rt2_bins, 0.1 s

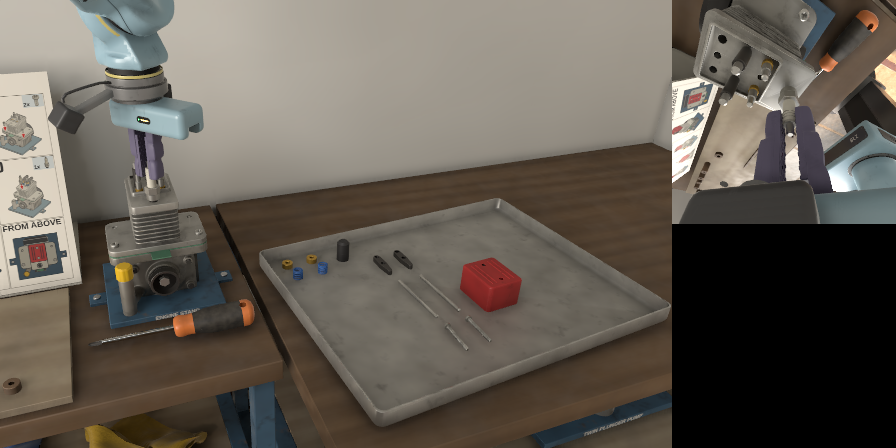R 530 -189 200, 0 0 -100, -72 -69 0, 9. Base. Camera -201 -146 507, 81 -33 -48, -36 -93 3

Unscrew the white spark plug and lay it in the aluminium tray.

0 128 128 128 129 128 171 255 128 128 128
